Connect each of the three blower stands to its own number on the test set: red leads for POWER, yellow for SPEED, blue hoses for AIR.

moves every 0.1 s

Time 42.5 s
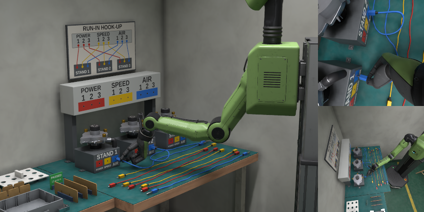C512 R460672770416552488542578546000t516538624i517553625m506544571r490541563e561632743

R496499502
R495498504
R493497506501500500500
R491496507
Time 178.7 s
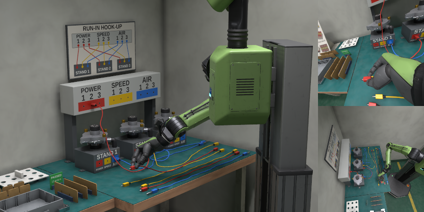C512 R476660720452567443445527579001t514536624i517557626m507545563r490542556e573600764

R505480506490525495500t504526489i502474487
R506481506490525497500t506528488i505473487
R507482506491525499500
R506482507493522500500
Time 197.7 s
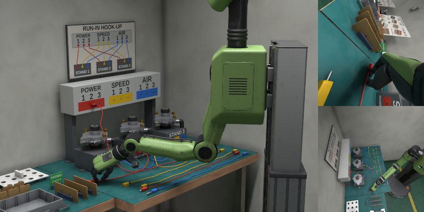C512 R439679733476582552407496464002t515535624i515561626m507543575r490540566e544641710

hold
hold
R500500499499501500500t503499501i500499499
R499499499497503501500
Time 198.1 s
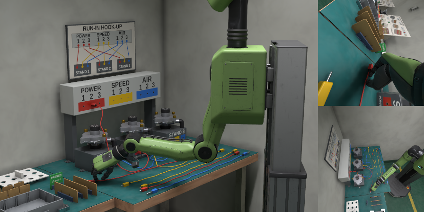C512 R438679733476582551407495465002t515534624i516560625m507543575r490540566e544641710

R498498499494505502500
R498497500490509504500
R497496500486513505500t502500500
R497496500483516506500
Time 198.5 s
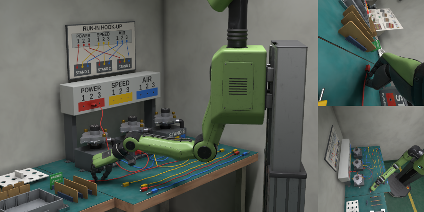C512 R438678732479589540403485482003t517533625i516559625m507543575r490540566e544640711

R497496501481517507500t499500500
R498496501481517508500
R498496500481517507500t498500500
R498497500481517507500
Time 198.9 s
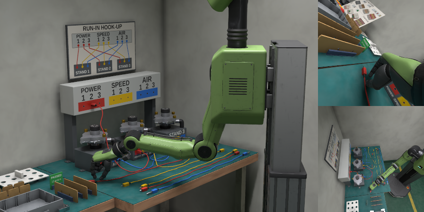C512 R437677732477596518404474514003t515533625i516559625m507543575r490540566e544640712

R498497501481517507500
R499498501481516507500
R499498501481516507500
R499498500480516507500
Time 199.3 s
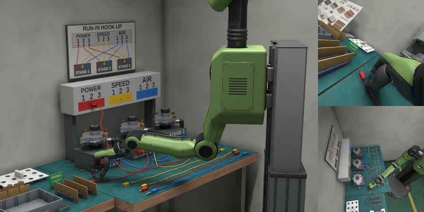C512 R436676731469595496414474545003t515533625i516559625m507543575r490540566e545640714

R499499500480516507500
R499499500480516507500
R498500500480516507500
R498501500480516507500
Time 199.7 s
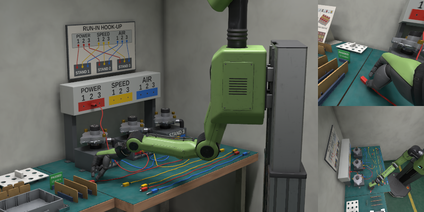C512 R434675730456587477431484571003t515533625i516559625m507543575r490540566e546640715

R499503500480515507500
R498506500482514506500
R498509500485511505500
R498510499491507503500
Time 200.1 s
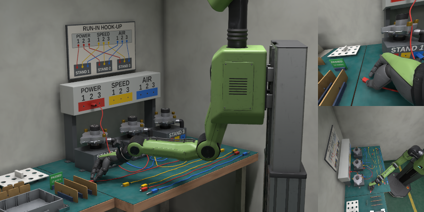C512 R433677730444576466446497584003t515533625i516559625m507543575r490540566e547640714

R498510499
R498509500500500499500
hold
hold
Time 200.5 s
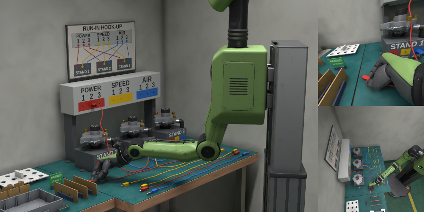C512 R433679729443575465447500585004t516533625i516560625m507543575r490540566e547640714

Rt498501500
hold
Rt497501499
R499501500502498497500
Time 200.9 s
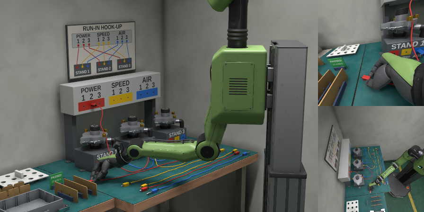C512 R433679729444575465447500585004t517533625i516560625m507543575r490540566e546640714

R499500500504497494500t496501499
R498500499504497494500t497501499
R497500498503497495500t499506499i501496499m500500499r500500499
R498501498502498497500t501511497i502491497m500500497r500500497
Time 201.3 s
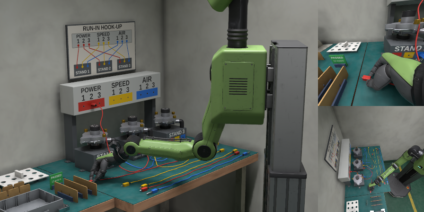C512 R432679729451580466444500583003t515534624i516560625m507543574r490540566e543640713

Rt502516495i503485494
Rt501513496i502486495m500500497r500500497
R499501501t501512496i501488496m500500497r500500497
Rt501514495i501486495m500500497
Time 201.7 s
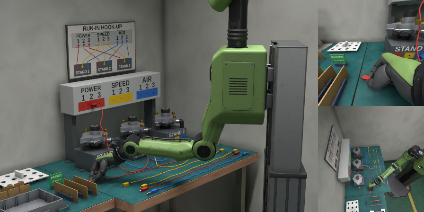C512 R432679728452581467443500582000t516535624i516558625m507544570r490540561e543640713

Rt502523490i504478490m500500497r500500497
Rt503525489i505476489m500500497
Rm500500497r500501497
R500500501m500500497
R501494501i505475488m500500497r500501498
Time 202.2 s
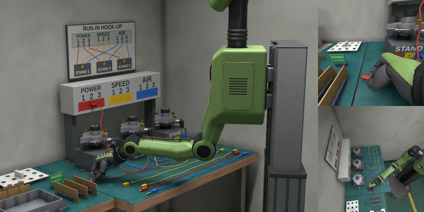C512 R432679728452581467443500582000t516537623i516558625m507544566r490541557e543640713

R503487502t502521491i504478490r500501499
R505476502500501501500t501513496i503486495m500501498r500501499
R507467502498504501500t500509497i501489496r500501499
R509464503492510501500
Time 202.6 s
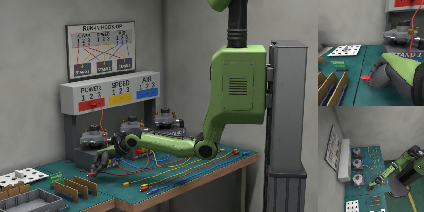C512 R433672729450580467445500583000t515536624i518558625m507544563r490542556e545640715

R511466504486516502500t502512496i501488496
R512470505483519502500t502515495i502485495
R513473506483521501500t503518494i503483493
R516478508483522500500t503520492i504480491
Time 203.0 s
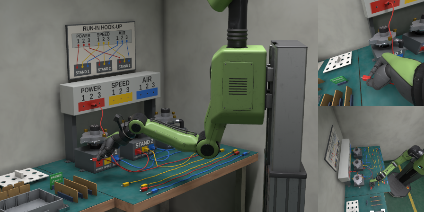C512 R439656732439571465471521593001t515536624i516558625m507545563r490543556e547639719

R518483509484523500500t503523491i504478490
R519492511485523500500t503525489i501476488
R519501512485523499500t506525489i498476488
R518510511485524499500t508521491i500479490
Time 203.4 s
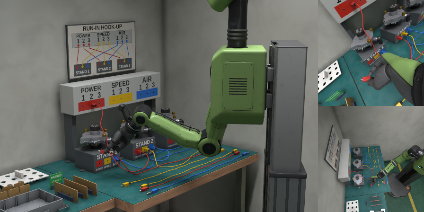C512 R447651737428564473504543590000t512537623i518558625m507545563r490543556e549638723

R515517511486524499500t509518493i501482492
R511521511486524498500t508516494i500484493
R507524511487524498500t507510497i498490496
R501527514488524499500t504511497i501490497
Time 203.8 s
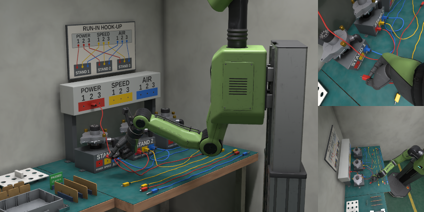C512 R451659742422561486532559574001t517536624i517558625m507545563r490543556e550639723

R495527517490522499500t501511497
R487524520494515499500t500513496i501489496
R482518521498507500500t500515494i502485494
R484510518500503500500t501517493i503482493
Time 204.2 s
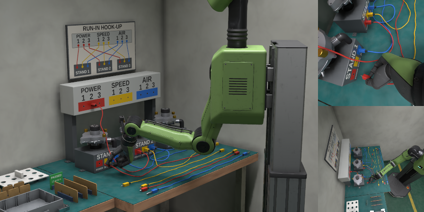C512 R446671751421561500551566555001t518536624i516559625m507545563r490543556e542637723

R489503512t501520492i503480492
R495500506t501518493i503482492
Rt500510497i502489496
hold
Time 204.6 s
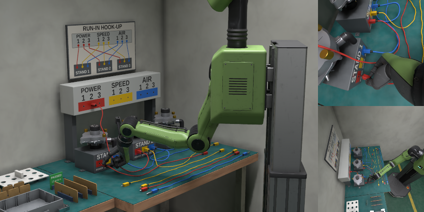C512 R443672754421561501552566554000t518536624i516558625m507545563r490543556e539635724

hold
R500500501503494501500
R500500501506489502500
R500499501505492501500t499512496
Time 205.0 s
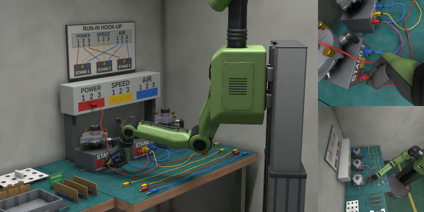C512 R443672754420560497546564561001t518535624i516559625m507545563r490543556e541636725

R499499501
R497500501
R496501502
R496500503
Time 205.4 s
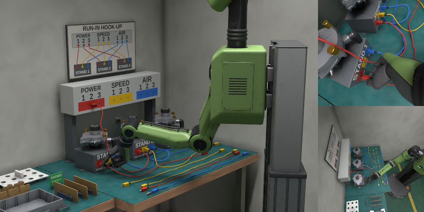C512 R442672755420560496545563564001t516536624i516559625m507545563r490543556e541635725

R497499504
R497499503t500513496i502487496
Rt502516494i503484494
Rt502518493i503482493
